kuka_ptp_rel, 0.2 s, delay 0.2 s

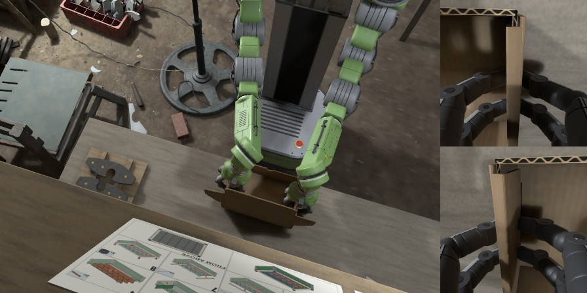R joints -15 29 52 25 34 -128 -32, 647 -93 35, 11 -17 -98, 0 99 -17, 5, tips 18 -11 143, 18 11 142, -18 9 143, -18 -11 143. L joints -6 24 58 24 42 -124 -42, 649 142 29, 11 0 -99, 1 100 0, 4, tips 18 9 144, 18 -11 143, -18 -10 144, -18 9 144. Torso joints 636. Base. Camera 1055 28 1400, -36 -13 -92, -31 95 -2

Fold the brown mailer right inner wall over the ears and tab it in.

R: PTP_REL {A1 0.74, A2 -0.98, A3 0.84, A4 0.47, A5 1.47, A6 0.30, A7 -0.45}
R: GRIP(15.2)
R: SET_thumb({thumb_x 0.0, thumb_y -2.0, thumb_z 0.9})
R: SET_index({index_x 0.0, index_y 1.4, index_z 0.5})
R: SET_middle({middle_x 0.0, middle_y 3.2, middle_z 2.1})
R: SET_ring({ring_x 0.0, ring_y -2.8, ring_z 1.7})
L: PTP_REL {A1 -0.01, A2 -0.06, A3 0.07, A4 0.03, A5 0.01, A6 -0.03, A7 0.03}
L: GRIP(0.0)
